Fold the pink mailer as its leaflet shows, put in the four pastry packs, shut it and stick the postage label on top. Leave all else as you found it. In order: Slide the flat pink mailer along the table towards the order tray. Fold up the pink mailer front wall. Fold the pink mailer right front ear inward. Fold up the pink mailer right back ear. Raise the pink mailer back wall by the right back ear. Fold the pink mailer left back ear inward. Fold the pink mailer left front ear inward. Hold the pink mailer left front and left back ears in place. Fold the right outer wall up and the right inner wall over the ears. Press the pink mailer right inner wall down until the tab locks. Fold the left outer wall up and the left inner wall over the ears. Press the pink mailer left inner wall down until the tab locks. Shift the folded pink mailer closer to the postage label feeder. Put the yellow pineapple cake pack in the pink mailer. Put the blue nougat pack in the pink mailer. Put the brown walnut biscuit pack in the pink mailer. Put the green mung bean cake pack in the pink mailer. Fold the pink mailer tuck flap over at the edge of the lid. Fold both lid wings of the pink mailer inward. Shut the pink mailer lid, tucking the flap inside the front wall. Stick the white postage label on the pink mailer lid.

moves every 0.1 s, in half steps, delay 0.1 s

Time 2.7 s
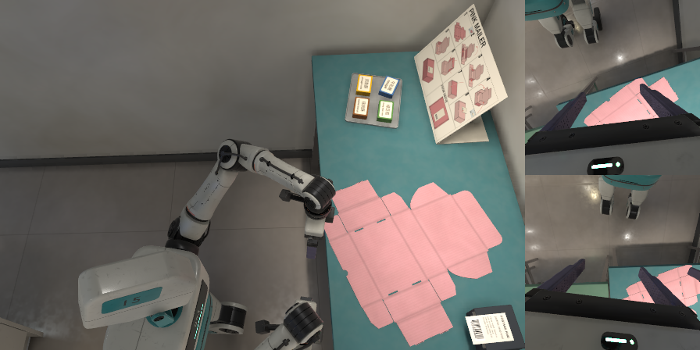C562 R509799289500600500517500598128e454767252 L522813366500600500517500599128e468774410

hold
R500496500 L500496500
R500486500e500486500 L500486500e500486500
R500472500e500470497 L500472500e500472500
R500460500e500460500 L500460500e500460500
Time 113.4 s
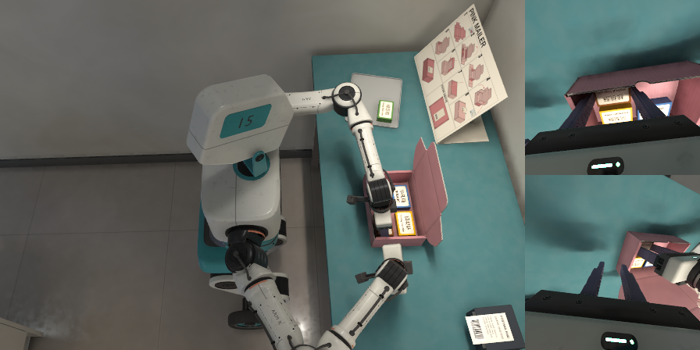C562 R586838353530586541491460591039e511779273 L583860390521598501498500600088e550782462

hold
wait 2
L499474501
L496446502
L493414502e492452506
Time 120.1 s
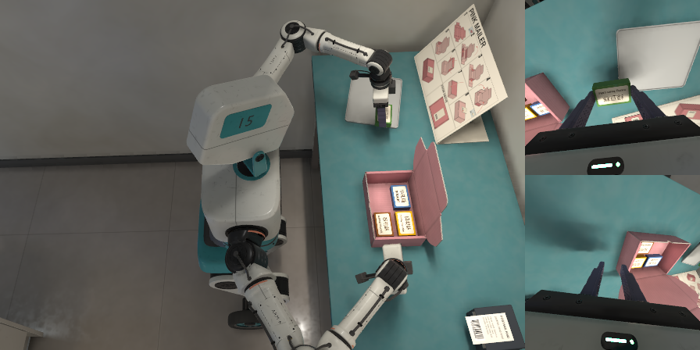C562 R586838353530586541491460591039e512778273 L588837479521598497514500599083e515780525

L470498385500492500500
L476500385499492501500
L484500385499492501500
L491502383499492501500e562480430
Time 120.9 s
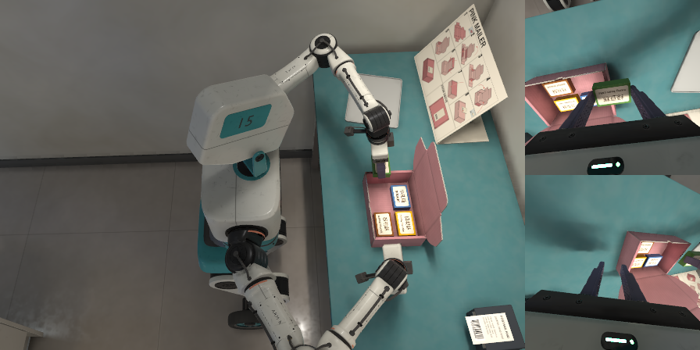C562 R586838353530586541491460591039e512779273 L582838429521598500501500600083e540772495

L500542426e530514438
L500568465499498499500e519530471
L501578490e511536494
L501574499
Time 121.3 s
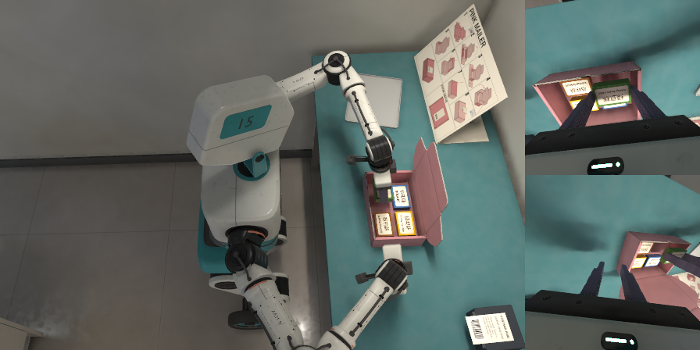C562 R586837353530586541491460591039e512778273 L582849416521598501497499600083e545777486

L500558500
L500542500500500500506
L500522500
hold
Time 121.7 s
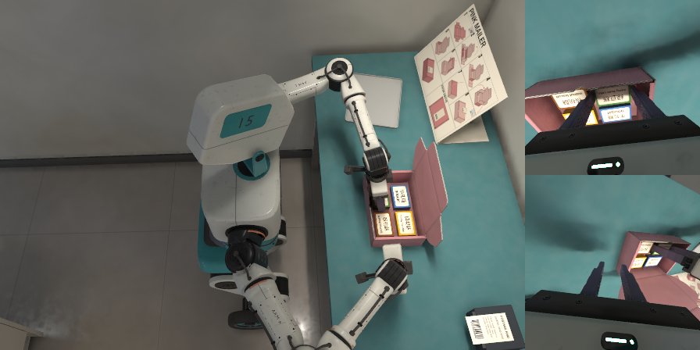C562 R586838353530586541491460591039e511778273 L582860415521598501498499600083e546782485

hold
hold
hold
R501492501505504507503 L497474500
R503484500511508518500 L496444502
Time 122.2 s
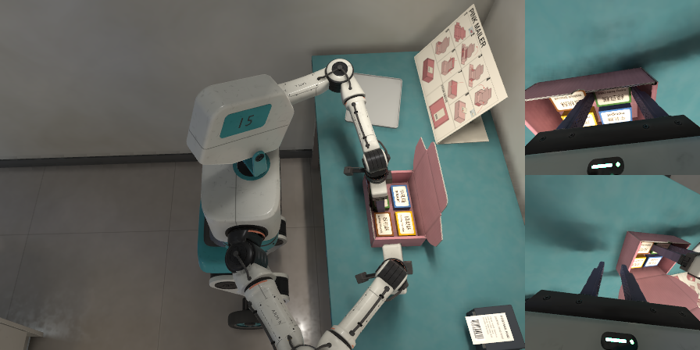C562 R586838353530586541492459591039e512778273 L582860415521598501498499600089e546782486

R507470498521516533500 L493412502e489456509
R510458498530522547505 L493396507497504500478e483446512
R511448500537524554500 L504400525496524499500
R511446502539526558500 L517416549496546496466
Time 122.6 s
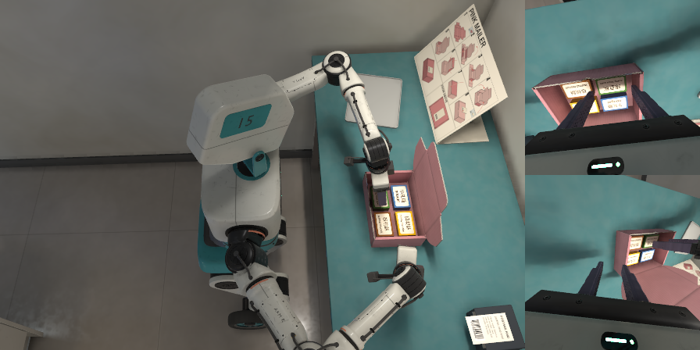C562 R588830352512584554517445582044e517778276 L581840417521598499501501600089e542772490

R513448504539526558500 L527426568494560495500
R514448505539526558500 L531432575491566495460
R519450506539526558500e535526524 L533434577491568495500
R523452510538526557500e539544525 L534436575493570493500
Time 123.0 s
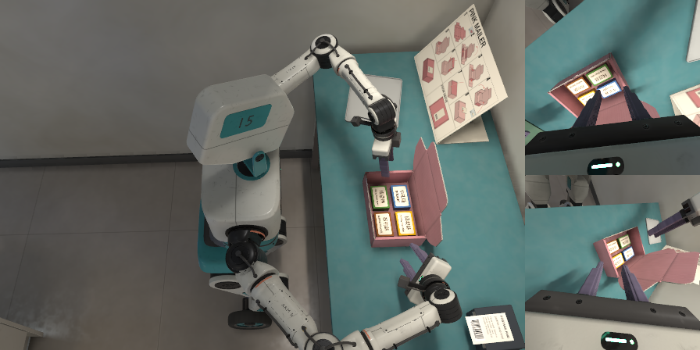C562 R590818353491565576557441557044e525781282 L587824431521596483545506589045e533773507

R530452514538526557500e539556528 L539442566491570492500
R540448521539526558500e540562534 L547450555491570492500
R552446532539528558500e543564542 L555460540494570492500
R560450539538526557500e540558548 L559470527494570492500
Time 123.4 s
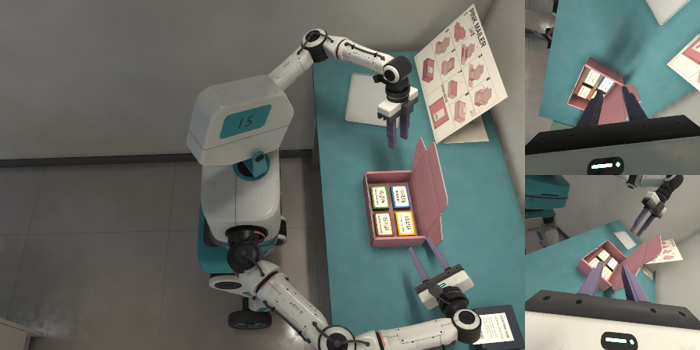C562 R598807357485535592588461529044e534794290 L596812445514593467583507555045e532775509

R557458536535524551500e528550540 L557480518494562492500
R552462535531522545500e518542530 L556484511494554492500
R542468528526518537500e511538524 L546488507495544493500
R531476520518514528500e508532515 L533492503498530496500
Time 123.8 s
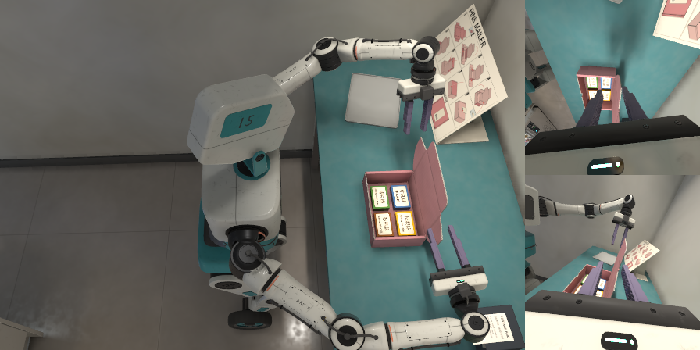C562 R609798365494507600599493507044e539803297 L608807449501591458599505513045e541773494

R519486512512508517500 L520496502500518497500
hold
hold
hold
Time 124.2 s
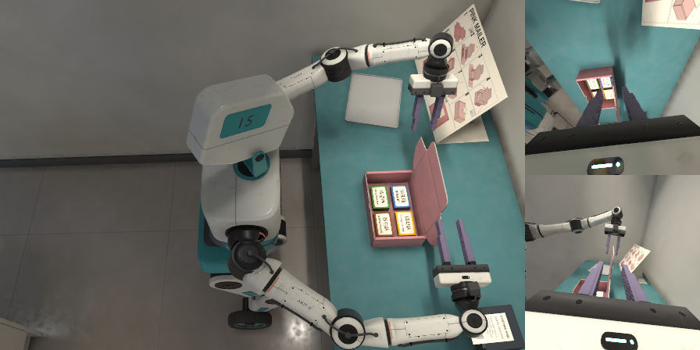C562 R613796367498500600600503502044e540806299 L611806449497590457600504501045e543772488

hold
R501500517500500500490 L500514494500500500489
R500500538500500500486e503518511 L500528489500500500485
R501500555e508526521 L499542483
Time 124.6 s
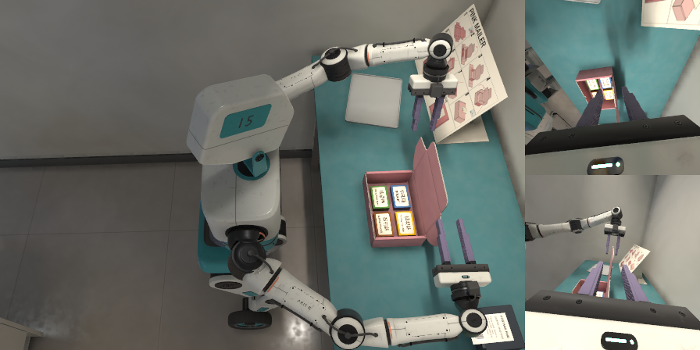C562 R613796370498500600600503502044e540807300 L611808448497591458600503501045e543774489

R501500561e508530527 L499546480
R501500555e508526527 L501542482
R502500545499500501470 L499532486500500500470
R501500525 L500518492
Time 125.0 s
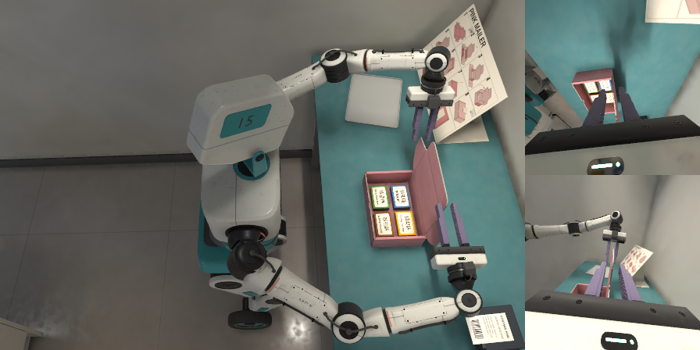C562 R613796382498500600600503502019e542812305 L611818445497591458600503501019e543779492

L500506497
hold
R500502503501500499500
R497502503501500490500
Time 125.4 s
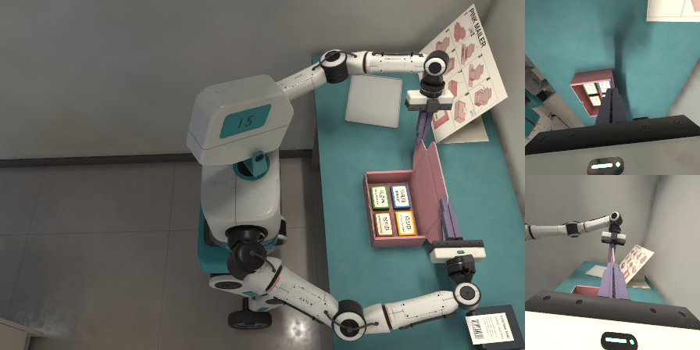C562 R613796384498500600600503502002e542812305 L611819444498591458600503502002e543779492

R492502503501500479500
R483504503500500459500
R478506504501500441500
R473510502501498425500
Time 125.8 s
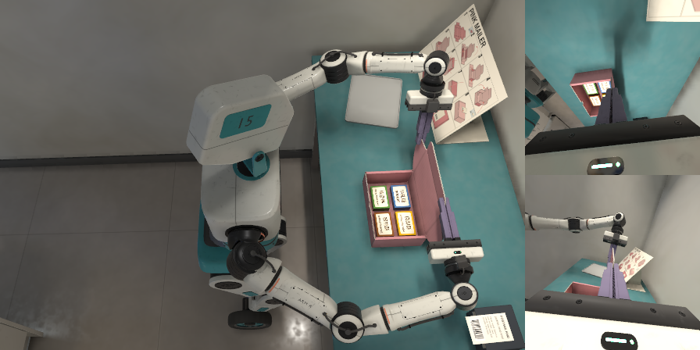C562 R610796384499500600598481501002e539816303 L611819444498591458600503501002e543779492

R473516502500498418500
R475520504501498416500
R478524504501500416500
R480526504500500415500e484528496
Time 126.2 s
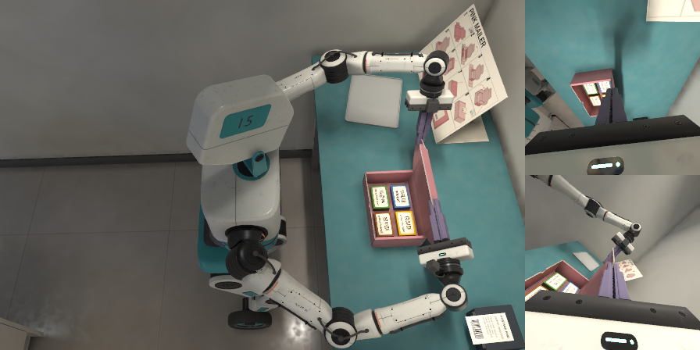C562 R605799383498500600572430501002e535823302 L611819444498591458600503502002e543779492

R486530503500500415500e487524499
R490530505500500415500
R494532503500500415500
R499532504500500415500
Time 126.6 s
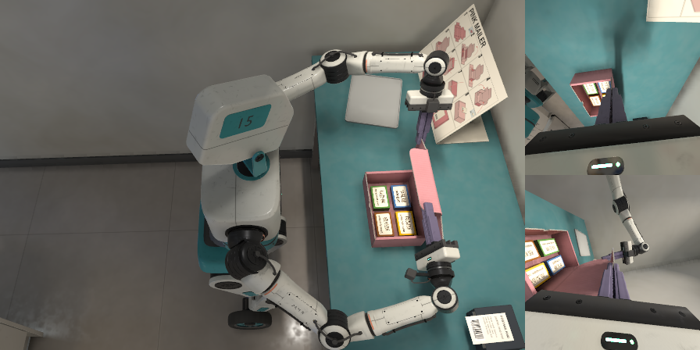C562 R602805383498500600518402500002e533829303 L611819444498591458600503502002e543779492

R504532504500500415500
R509530502500500415500
R513528504501502416500
R516524504500502421500e505508518
